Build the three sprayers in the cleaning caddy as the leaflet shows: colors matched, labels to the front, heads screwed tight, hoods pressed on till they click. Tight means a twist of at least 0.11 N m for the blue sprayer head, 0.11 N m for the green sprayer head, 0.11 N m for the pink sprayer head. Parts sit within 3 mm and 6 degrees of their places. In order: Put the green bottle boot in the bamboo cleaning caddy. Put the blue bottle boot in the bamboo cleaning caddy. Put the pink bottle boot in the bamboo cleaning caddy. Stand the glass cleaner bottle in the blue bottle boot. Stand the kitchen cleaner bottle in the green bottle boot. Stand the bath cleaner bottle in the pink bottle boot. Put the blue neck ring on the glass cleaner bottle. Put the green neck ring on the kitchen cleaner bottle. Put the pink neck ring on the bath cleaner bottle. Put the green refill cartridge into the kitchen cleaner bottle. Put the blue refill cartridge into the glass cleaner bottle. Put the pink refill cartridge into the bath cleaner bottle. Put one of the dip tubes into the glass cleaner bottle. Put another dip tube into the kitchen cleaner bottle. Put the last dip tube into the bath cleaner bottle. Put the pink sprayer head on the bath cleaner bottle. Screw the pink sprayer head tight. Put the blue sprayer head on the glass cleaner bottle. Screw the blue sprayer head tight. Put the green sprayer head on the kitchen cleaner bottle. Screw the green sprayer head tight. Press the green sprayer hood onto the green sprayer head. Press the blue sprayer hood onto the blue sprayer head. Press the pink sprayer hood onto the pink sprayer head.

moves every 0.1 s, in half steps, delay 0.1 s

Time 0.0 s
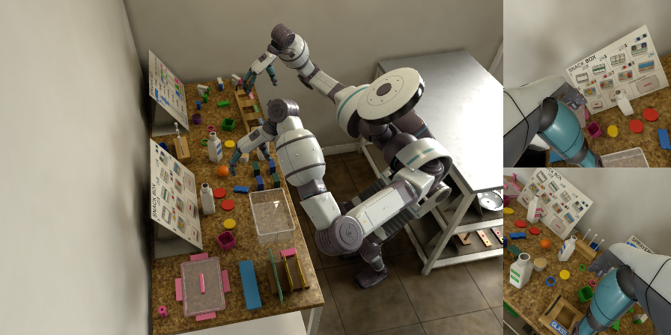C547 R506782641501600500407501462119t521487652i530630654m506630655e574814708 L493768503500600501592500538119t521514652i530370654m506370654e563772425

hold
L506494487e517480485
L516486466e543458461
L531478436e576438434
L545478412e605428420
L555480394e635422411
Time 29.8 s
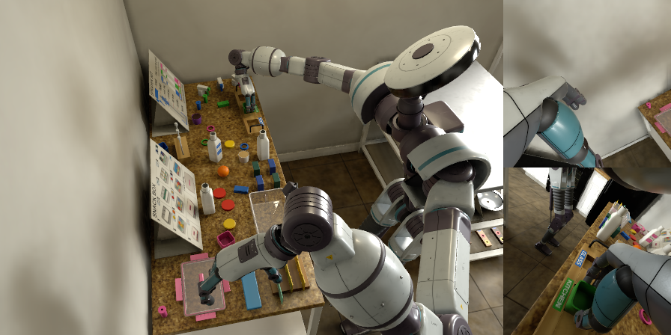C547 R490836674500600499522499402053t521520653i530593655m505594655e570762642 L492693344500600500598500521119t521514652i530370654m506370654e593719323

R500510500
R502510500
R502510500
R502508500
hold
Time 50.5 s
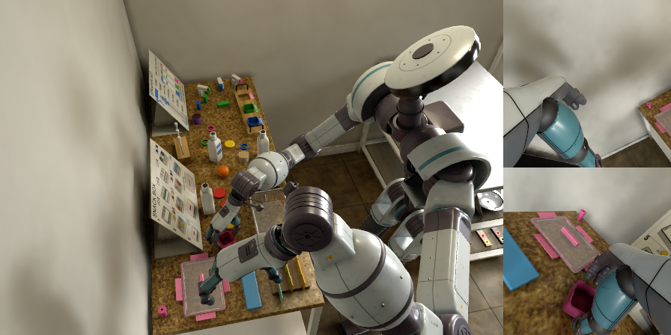C547 R468839469501600499417500444072t522512653i530604655m505604655e553817572 L492693344500600500598500521119t521514652i530370654m506370654e593719323

hold
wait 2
Rt500504500i500497500m500496500
Rt500506500i500496500m500495500
Ri500496500m500495500
Rt500504500i500495500m500495500
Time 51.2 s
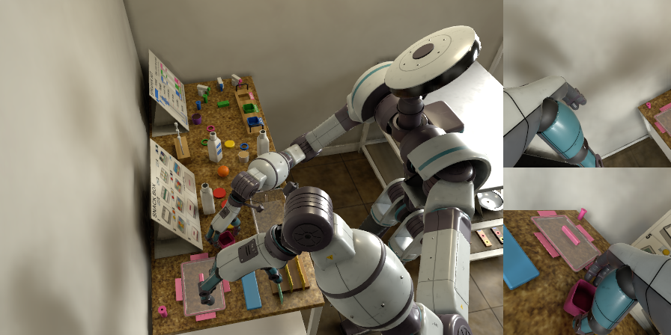C547 R467840469501600499417500444066t522515653i530602655m505601655e554818572 L492693344500600500598500521119t521514652i530370654m506370654e593719323

Rt500504500i500495500m500494500
Ri500495500m500494500
Rt500504500i500495500m500494500
Rt499499500i500494499m500500499
Ri500494500
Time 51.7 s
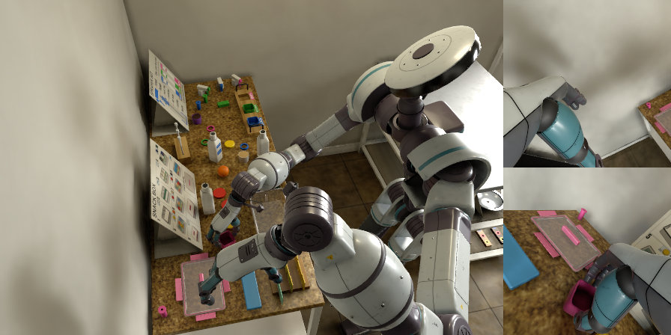C547 R467840469501600499417500444056t522519653i530595655m505594655e554818572 L492693344500600500598500521119t521514652i530370654m506370654e593719323

R500498500t500506499i500497499m500497499
R500484500t501514498i500495499m500494499
R500462502t502520498i500492498m501493499
R499430506t501518498i500491499
R500404510i499490499m500493499
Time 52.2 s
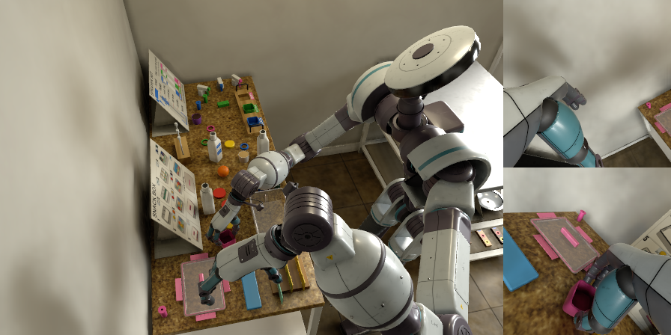C547 R467837469501600499417500445053t522520653i530593654m506593654e553817572 L492693344500600500598500521119t521514652i530370654m506370654e593719323

R500384522
R502376539500502500500
R503384563500504498500
R503400590500504498500
R503426612500504498500
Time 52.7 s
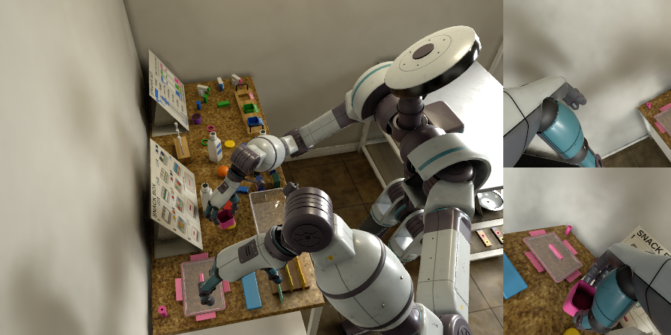C547 R468809477500600499416499446053t522520653i529593655m505593655e544810576 L492693344500600501598500521119t521514652i530370654m506370654e593719323

R505454629500506498500
R507482637500506498500
R507502639502506498500
R507512639502506498500
R507514637500506498500
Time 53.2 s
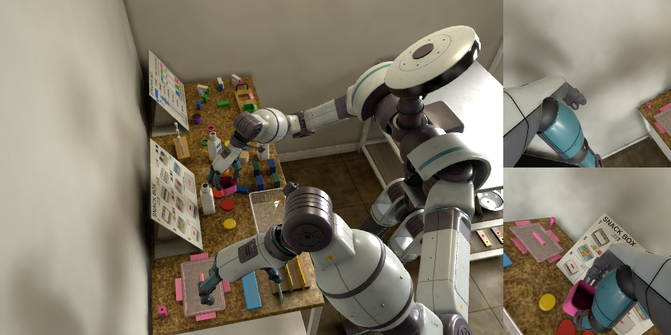C547 R470798509500600499414500450053t522520653i529593655m505593655e553803599 L492693344500600501598500521119t521514652i530370654m506370654e593719323

R507514637500506498500e584474591
R507516637500508498500e586474581
R507516637502508500500e587470576
R507516637502506500500e586470569
R507514637502506500500e581472558
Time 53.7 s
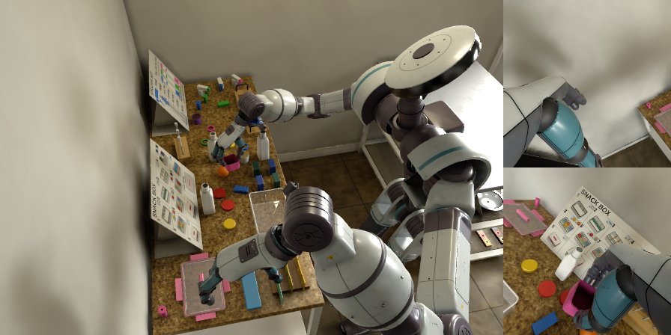C547 R472802545501600499411500455053t522520653i529593655m505593655e575796622 L492693344500600501598500521119t521514652i530370654m506370654e593719323

R507516637500506498500e577478546
R505516637500508498500e573482535
R505514637502508500500e567486526
R507516637502506500500e559488520
R507516637502506498500e552492515
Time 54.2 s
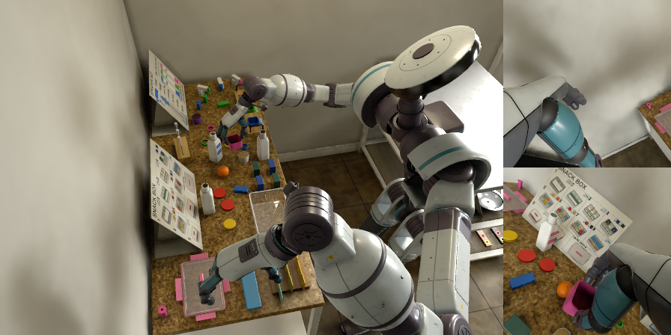C547 R475806581500600498408499460053t522520653i529593655m505593655e595791633 L492692344500600500598500521119t521514652i530370654m506370654e593719323

R505514637502506498500e543494511
R505514637502508500500
R507516635502508500500
R505514635502506498500
R507516637502506498500
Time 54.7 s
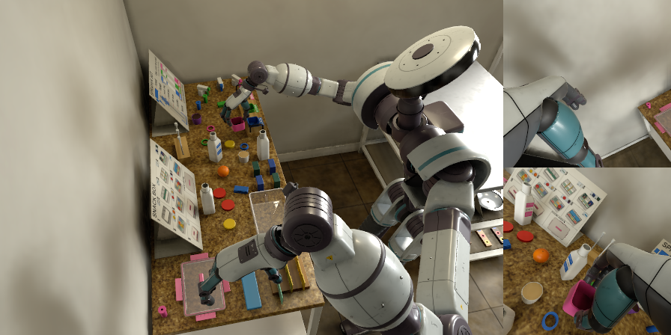C547 R477810617500600498406499465053t522520653i529593655m505593655e607790635 L492693344500600500598500521119t521514652i530370654m506370654e593719323

R505516637502506500500
R507516637502508500500
R507514637502508498500
R507514637502506498500
R505514637502506500500
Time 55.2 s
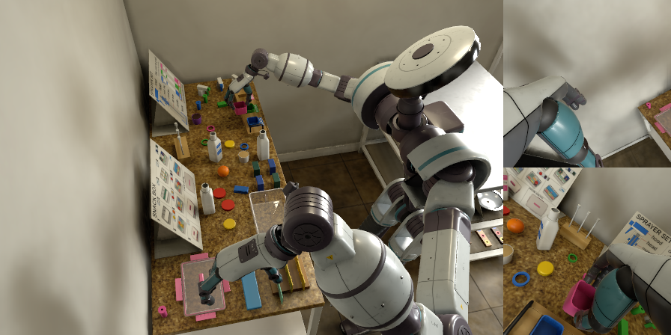C547 R480814652500600498404500471053t522520653i529593655m505593655e609786638 L492693344500600500598500521119t521514652i530370654m506370654e593719323

R505518635502506500500
R505522635502506498500
R505526627504506499500
R505530612504506501500
R505538592504506501500
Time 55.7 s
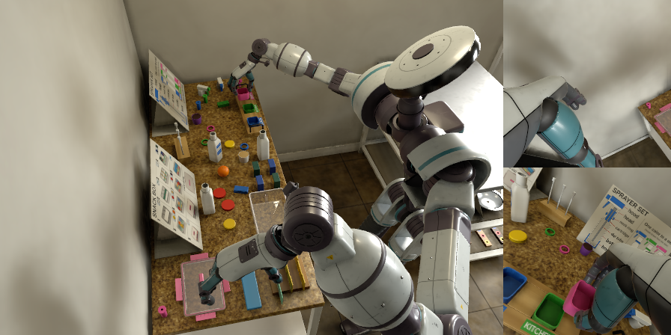C547 R483819687501600498403500475053t522520653i529593655m505593655e601779642 L492693344500600500598500521119t521514652i530370654m506370654e593719323

R502542571
R502542547i501490498m501492498
R500538526502502500500
R498528510
R500514502
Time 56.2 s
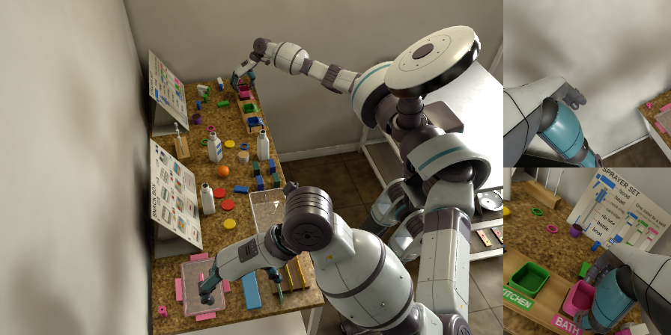C547 R484830703500600498402499478053t522520653i530593655m506593655e593775643 L492693344500600500598500521119t521514652i530370654m506370654e593719323

hold
hold
R498502498504500499500
R495504495510498500500
R495504493510498502500
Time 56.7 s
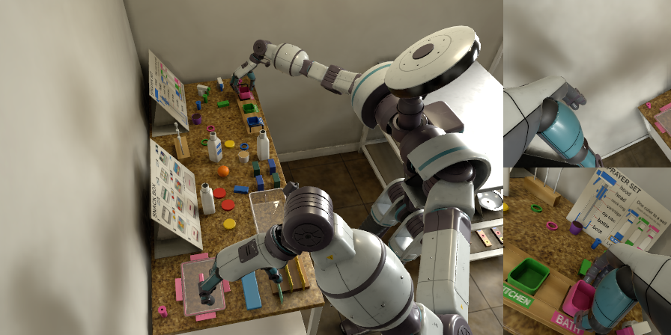C547 R484832703500600500402500478053t522520653i530593654m506593655e593776642 L492693344500600500598500521119t521514652i530370654m506370654e593719323

R499504496
R500506498
R500506500
R500508500
R500506500
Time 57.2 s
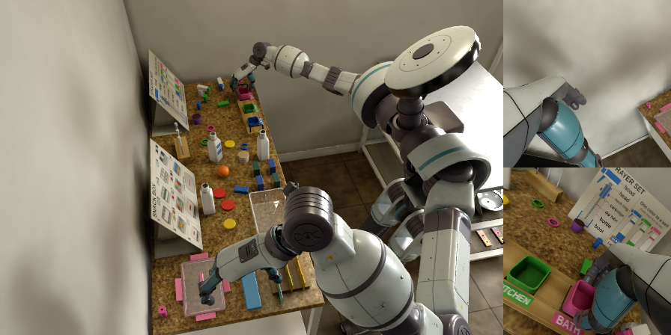C547 R483833703500600504403501477053t522520653i530593654m506593655e595778642 L492693344500600500598500521119t521514652i530370654m506370654e593719323

R500506500
R500506500
R500506500
R500508500
R500508500
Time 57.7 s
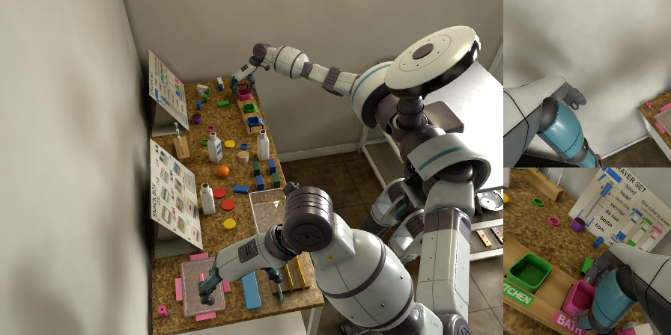C547 R483835703500600504403501477053t522520653i530593654m506593655e594778641 L492693344500600500598500521119t521514652i530370654m506370654e593719323

R500510500
R500508500
R500510500
R500510500
R500510500
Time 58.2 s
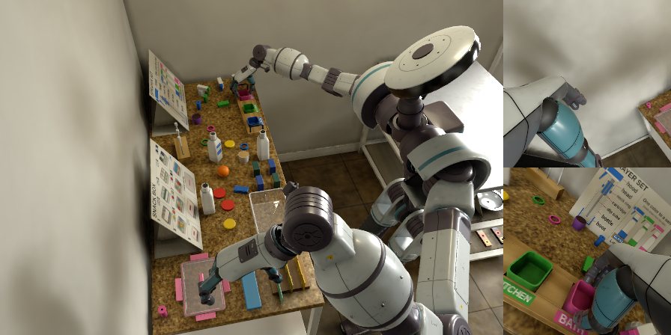C547 R483837703500600504403501477053t522520653i530593654m506593655e594779641 L492693344500600500598500521119t521514652i530370654m506370654e593719323

R500506500
R500506500
Rt502517498
hold
hold
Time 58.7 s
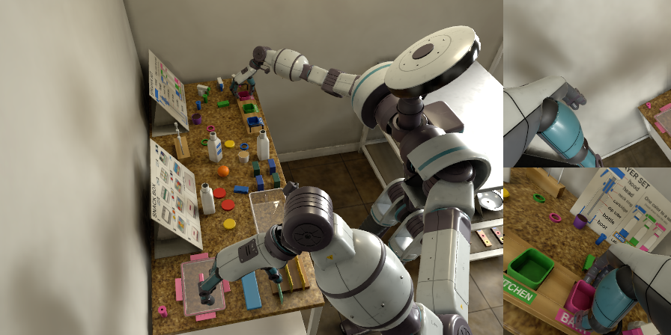C547 R483839703500600504403501477053t522520653i530593654m506593655e594779641 L492693344500600500598500521119t521514652i530370654m506370654e593719323

Rt501513498i499493499m500494498
Rt500504500i500498500m500498500
Rt499500500i500501500m500501500
Rt500499500
Ri500501500m500501500
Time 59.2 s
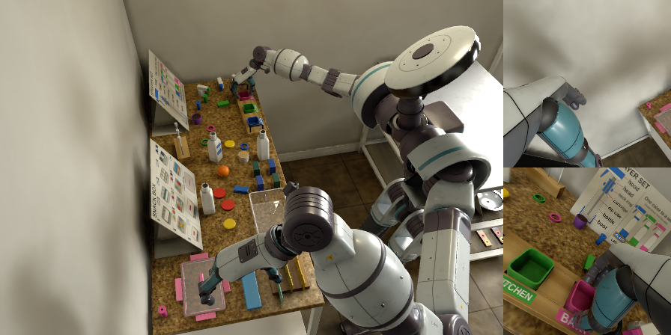C547 R483839703500600504403501477055t522518653i530593655m506593655e594779641 L492693344500600500598500521119t521514652i530370654m506370654e593719323

Rt500499500i500501500m500501500
Rt500498500i500503500m500503500
Rt500494500i500507500m500508500
Rt499494500i500508500m500509500
Rt499497500m500506500
hold
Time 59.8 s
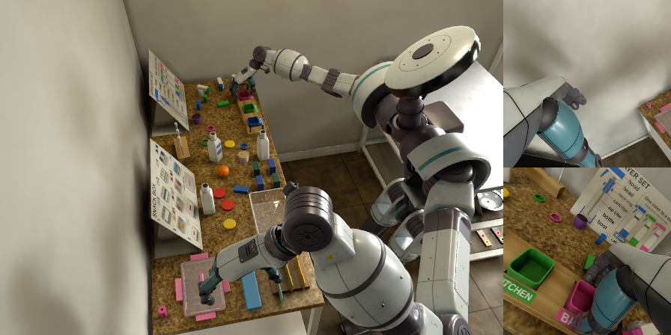C547 R483839703500600504403501477068t522513653i530601655m506601655e594779641 L492693344500600500598500521119t521514652i530370654m506370654e593719323

hold
R500496498
R496476487
R493456472500502500500
R484446438500506500500
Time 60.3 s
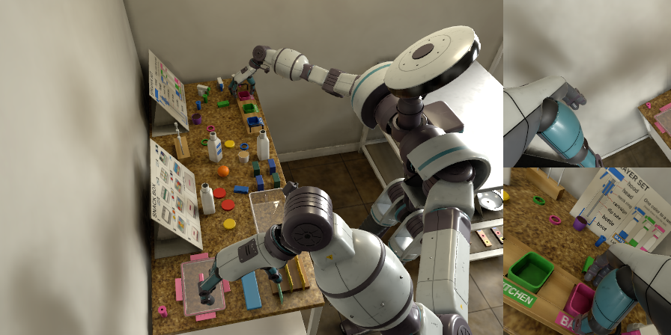C547 R482836701500600504403500477071t521512653i530603655m506603655e594779641 L492693344500600500598500521119t521514652i530370654m506370654e593719323

R476452405498510500500
R467458383498510500500
R466462377498510500500
R465462374496512499500
R467464375496512499500
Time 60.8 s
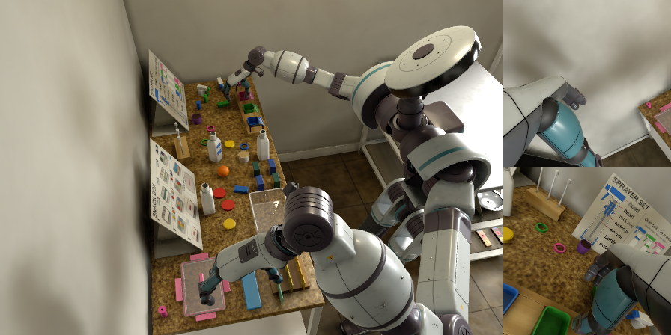C547 R475824675501600504401501486071t521512653i530603655m506603655e602783639 L492693344500600500598500521119t521514652i530370654m506370654e593719323

R464464376496510501500
R467464375498510502500
R465462374498512500500
R465462374498512500500
R464464376496510501500
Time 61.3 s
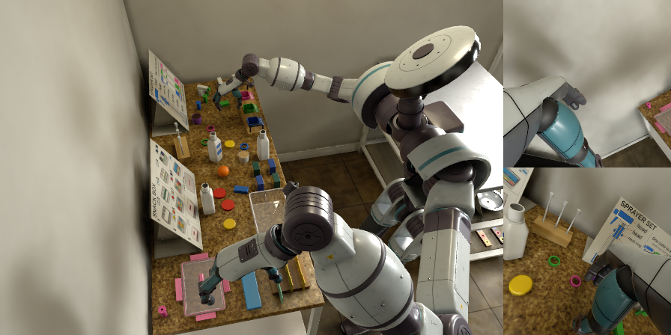C547 R465814643501600503400501497071t521512653i530603655m506603655e600786637 L492693344500600500598500521119t521514652i530370654m506370654e593719323

R466464377496510501500
R466464377498510500500
R468464379498510500500
R470470387498510500500
R472474400498510502500
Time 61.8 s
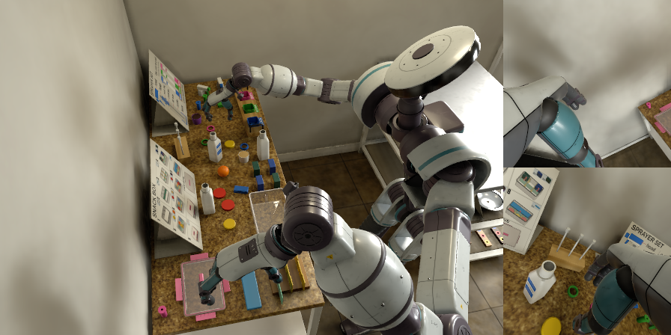C547 R456805611502600501400501507071t521512653i530603655m506603655e587786635 L492693344500600500598500521119t521514652i530370654m506370654e593719323

R476480415498508502500
R480486428498506500500
R485496447498504500500
R488502461
R495504479
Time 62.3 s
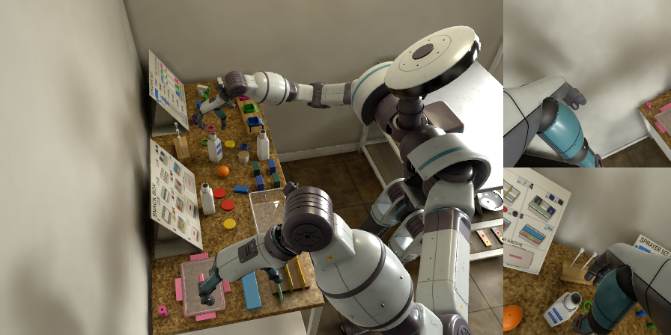C547 R450801592502600500401501513071t521512653i530603655m506603655e574788629 L492693344500600500598500521119t521514652i530370654m506370654e593719323

hold
R500500500500502500500
R500500500
hold
R500502500t500503500i499498500m500498500
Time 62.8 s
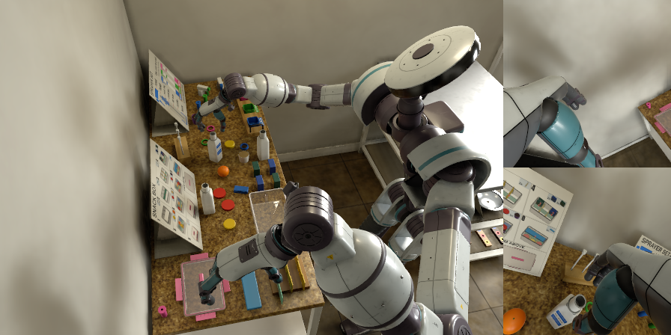C547 R450802591501600500401501514071t521512653i530603655m506603655e573789628 L492693344500600500598500521119t521514652i530370654m506370654e593719323

R500516500498498502500t500507500i499495500m500495500
R500532500i500495500m500495500
R500542500i500495500m500495500
R500538500t500504500i500495500m500495500
R500530500i500495500m500495500
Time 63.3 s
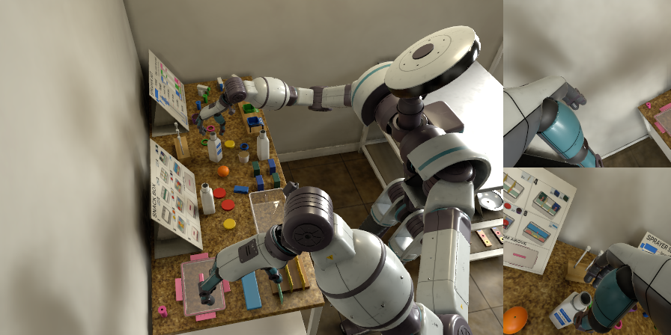C547 R450808590501600499401501513058t521519653i530597655m506597655e575791627 L492693344500600500598500521119t521514652i530370654m506370654e593719323

R500522500t500503500
R500514500t500503500i500498500
Rt499500500
Rt500502500i500498500m500499500
Rt500501500i500501500m500500499
Ri500499500m500498500
Rt500504500i500496500m500495500
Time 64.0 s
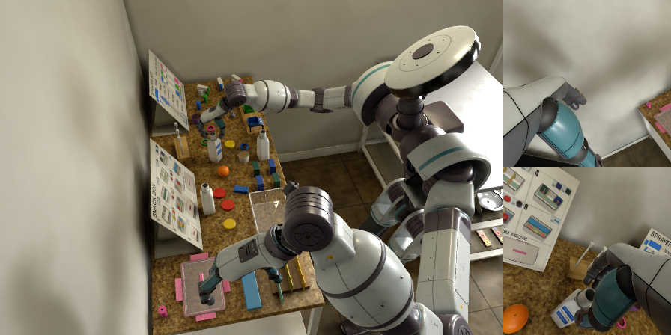C547 R450812590501600499401501513049t521523653i530593655m506593654e577793626 L492693344500600500598500521119t521514652i530370654m506370654e593719323

Rt500505500
Rt500505500i500495500m500495500
Rt500504500i500495500m500495500
Rt500504500i500495500m500495500
Rt500504500i500495500m500495500
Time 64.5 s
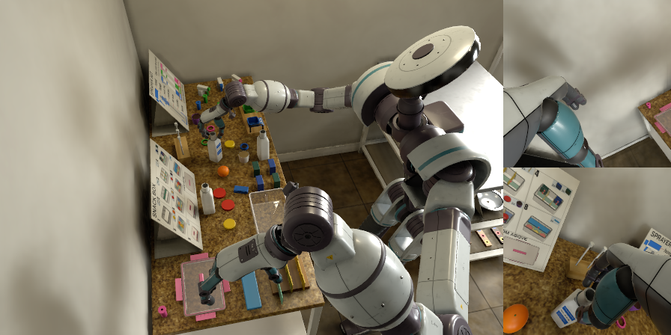C547 R450812590501600499401501513036t522529653i530586655m506585655e577793626 L492693344500600500598500521119t521514652i530370654m506370654e593719323

Rt500505500i500495500m500495500
Rt500505500i500495500m500495500
Rt500505500i500495500m500495500
Rt500505500i500495500m500495500
Rt499500500i500499500m500495500
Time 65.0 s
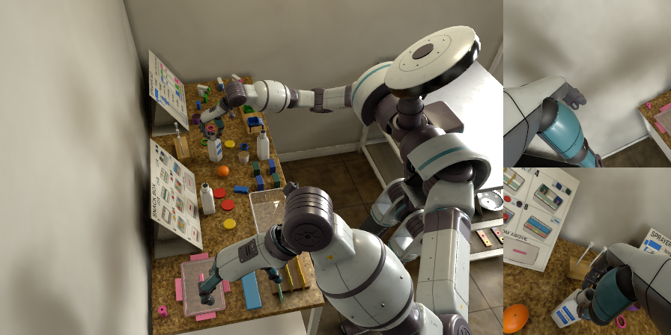C547 R450812590501600499401501513023t522535654i530579655m506578655e577793626 L492693344500600500598500521119t521514652i530370654m506370654e593719323

Rt500502499i500499499m500499499
R500498500t500509498i500495499m500499499
R500494500t501515496i500492498m500498498
R502474502t501513497
R505452507500498500500t501512497i500491497m500495498
R518428523500492500500t501513497
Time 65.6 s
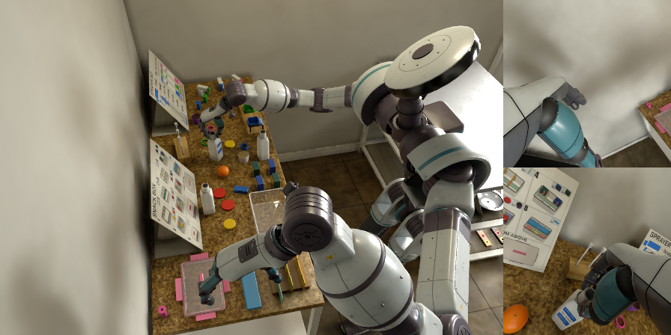C547 R450810590501600499401501513020t521537653i530578655m506577654e576792626 L492693344500600500598500521119t521514652i530370654m506370654e593719323

R533418542500484500500
R553420568500474500500t502514496i499491497
R566434586500468498500t502516496i499490497m500495498e565464548
R577450596500464498500t502517495i499489497e573482535
R580462601498462498500m501494498e572496520
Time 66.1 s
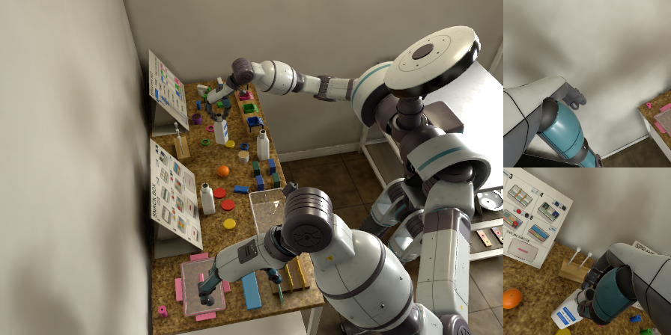C547 R460791603500600500400500497019t521537653i530577654m505576654e585783636 L492693344500600501598500521119t521514652i530370654m506370654e593719323

R580472603498462498500
R580478605498462498500
R582490603500460498500
R580500601500462498500
R572516591501466496500
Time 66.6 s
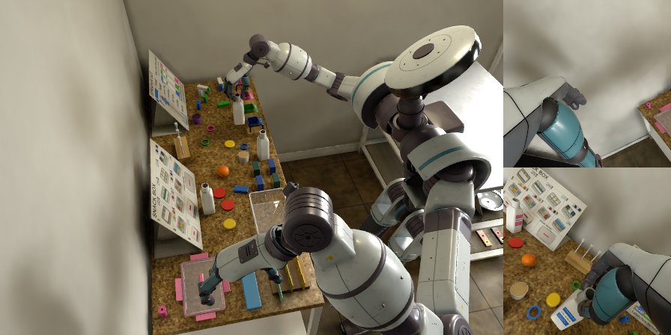C547 R481784629500600499407499463019t521537653i530577655m506576654e602784639 L492693344500600501598500521119t521514652i530370654m506370654e593719323

R560530579501470496500
R543544556500478498500
R528552537500486498500
R515550519
R507538509
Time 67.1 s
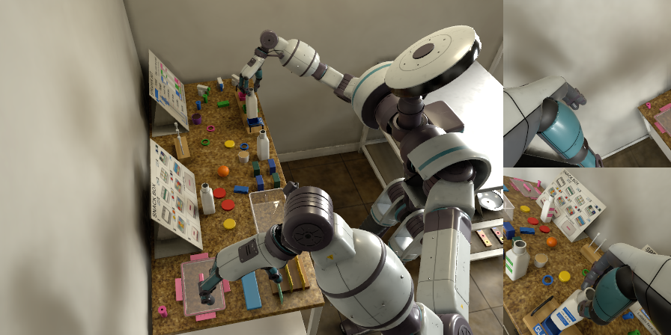C547 R495792646500600499418499443019t521537653i530577655m506576654e610786638 L492693344500600500598500521119t521514652i530370654m506370654e593719323

R502522502
hold
R500500500
hold
hold
R502502500498502502500
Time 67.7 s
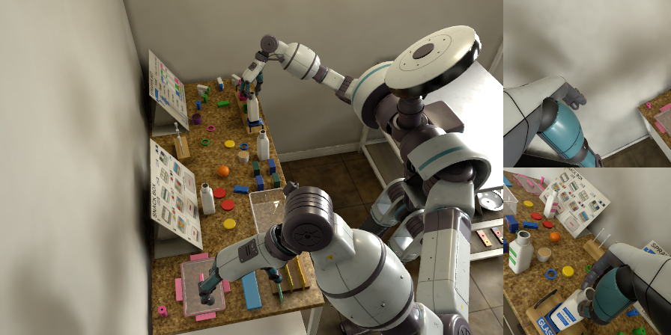C547 R496798647501600499418500442019t521537653i530577655m506576654e611788637 L492693344500600500598500521119t521514652i530370654m506370654e593719323

R504504503493504503500
R502506502
R500506500498502502500
R500506498
R500508500
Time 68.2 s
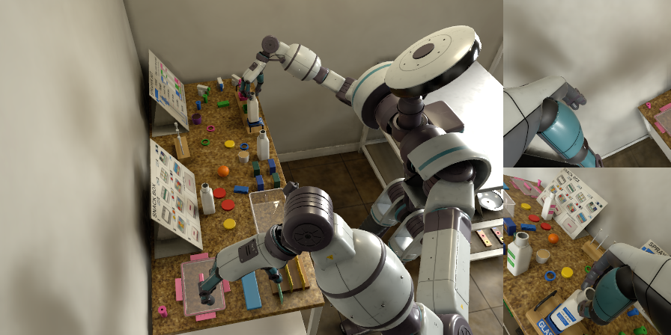C547 R497799647499600496417497444019t521537653i530577655m506576654e612790635 L492693344500600500598500521119t521514652i530370654m506370654e593719323

R500506500
R500506500
R500506500
R500506500
R500508500
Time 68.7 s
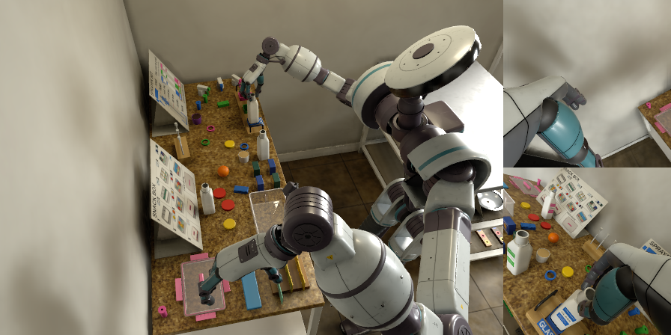C547 R497800647499600496417497444019t521537653i530577655m506576654e612790635 L492693344500600500598500521119t521514652i530370654m506370654e593719323

R500508500t503516496i500488496m500494498
R500510500
R500510500
R500510500
R500508500
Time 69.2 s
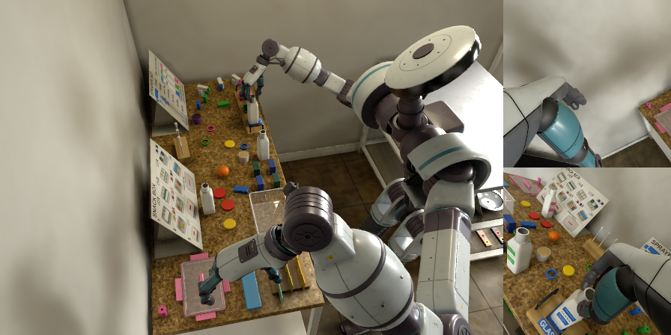C547 R497803647499600496417497444019t522537653i530577655m506576654e613791634 L492693344500600500598500521119t521514652i530370654m506370654e593719323

R500510500
R500510500
R502510500
R500510500
R500510500
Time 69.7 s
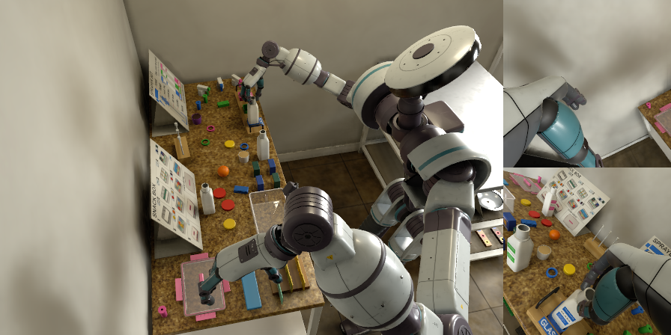C547 R497805647499600496417497444019t522537653i530577655m506576654e613792634 L492693344500600500598500521119t521514652i530370654m506370654e593719323

R500510500
R500510498
R500510498
R500508500
hold
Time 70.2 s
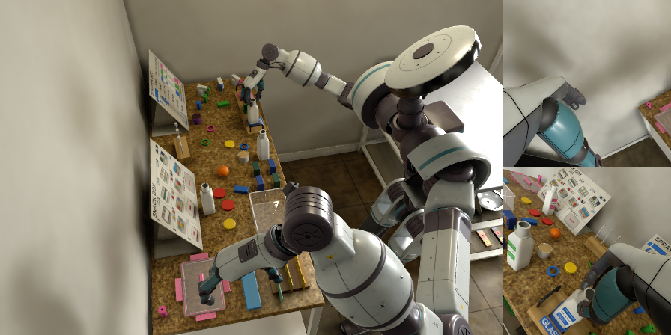C547 R497808647499600496417497444019t522537653i530577655m506576654e614793633 L492693344500600500598500521119t521514652i530370654m506370654e593719323

R500502500
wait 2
Rt501508498i499494498m500497499
Rt500499500i500499500m500499500
Ri500501500m500501500
hold
Rt500500499i500501500m500502500
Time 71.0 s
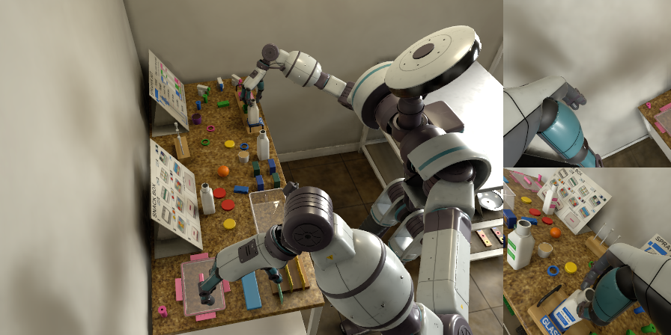C547 R497809647499600496417497444022t522535653i530578655m506576655e614793633 L492693344500600500598500521119t521514652i530370654m506370654e593719323

Rt500499500i500501500
Rt500495500i500505500m500506500
Rt500492500i500510499m500510499
Rt500490500i500511500m500512500
Rt500491500i500510500m500511500
Rt500495500
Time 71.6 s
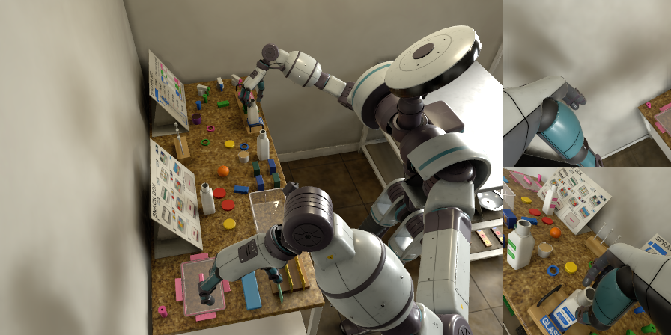C547 R497809647499600496417497444042t522526653i530589655m505589654e614793633 L492693344500600500598500521119t521514652i530370654m506370654e593719323

hold
hold
hold
R500486498
R501460496i499500500
R505446472
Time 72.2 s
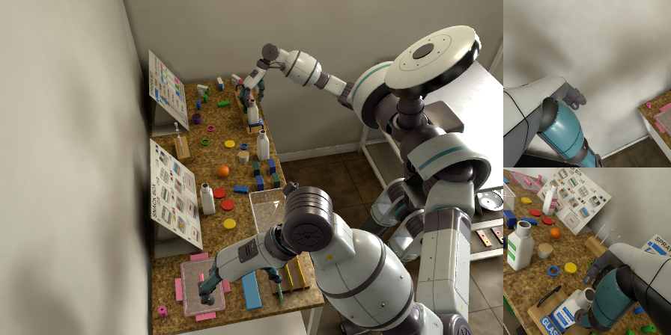C547 R497807647499600496417497444050t522522653i530593655m505594654e614793633 L492693344500600500598500521119t521514652i530370654m506370654e593719323

R513452433500502498500
R523468400502502498500
R526482385502502498500
R527494379
R526500381500502498500
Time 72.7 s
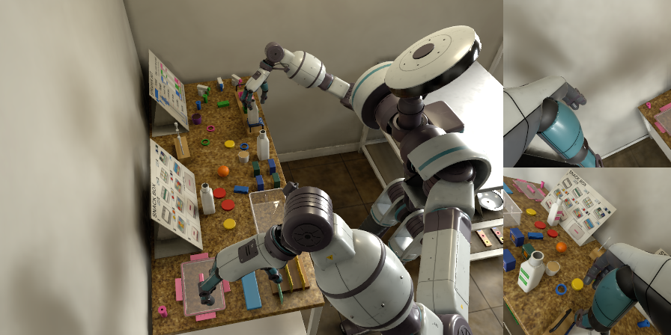C547 R501797626500600498416499445051t522522653i529593655m505594654e617794632 L492693344500600500598500521119t521514652i530370654m506370654e593719323

R525504389e514528476
R521506398
R519508412498502500500
R514508427500502500500
R511512445
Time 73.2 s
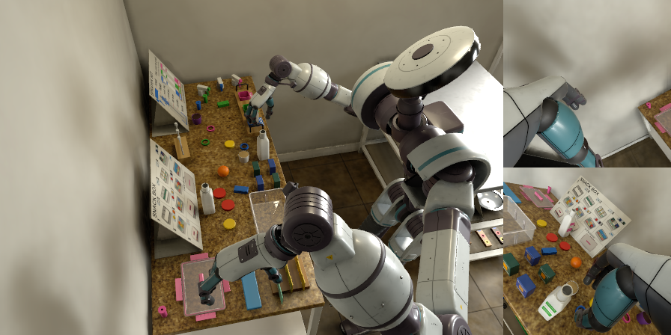C547 R506798600500600499415500447051t522522653i529593655m505594654e621800626 L492693344500600500598500521119t521514652i530370654m506370654e592719323

R509514459
R506512475
hold
hold
R500500500500500498500
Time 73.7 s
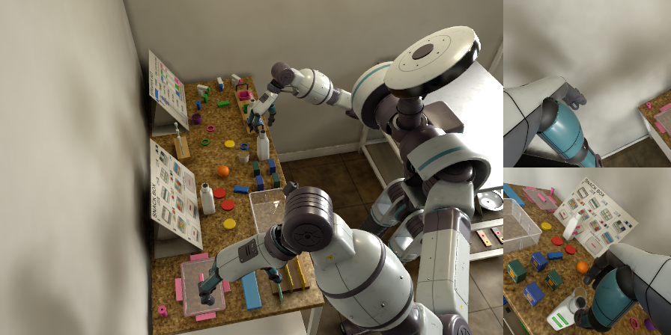C547 R508801592501600500415500447051t522522653i529593655m505594654e622802624 L492693344500600500598500521119t521514652i530370654m506370654e593719323

R500500500
R500500500500500500500
R500510502
R498526502
R498538502
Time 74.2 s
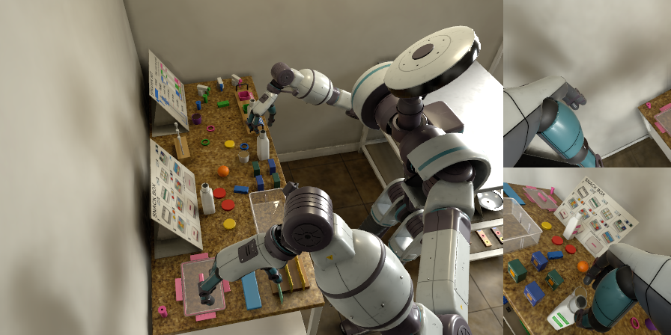C547 R507802592501600500415501447051t522522653i529593655m505594654e622802624 L492693344500600500598500521119t521514652i530370654m506370654e593719323

R500540502
R500534500
R500526500e511512484
R500518500
hold
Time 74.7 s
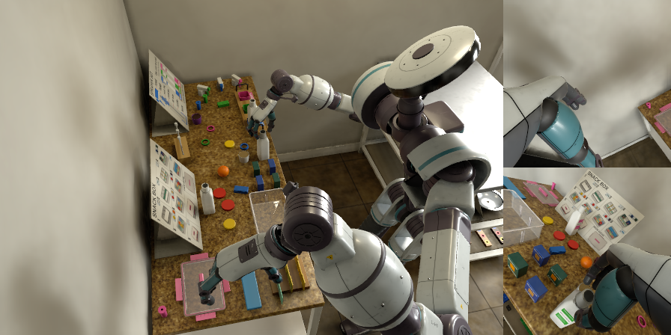C547 R507811593501600499415501447051t522522653i529593655m505594654e626805621 L492692344500600500598500521119t521514652i530370654m506370654e593719323

hold
hold
hold
Rt500504500i500496500m500497500
Rt500505500i500495500m500495500
Ri500495500
